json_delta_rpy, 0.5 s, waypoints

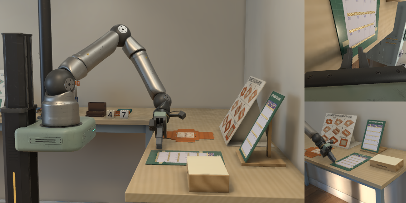R 430 -19 831, -1 -77 -64, 0 -64 77, 13. Camera 545 -1537 1178, -9 99 -12, 100 9 0

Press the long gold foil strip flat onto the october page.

{"arm": {"position": {"x": 0.2, "y": -14.4, "z": -0.2}, "rotation": {"roll": -2.9, "pitch": 0.1, "yaw": 0.0}}}
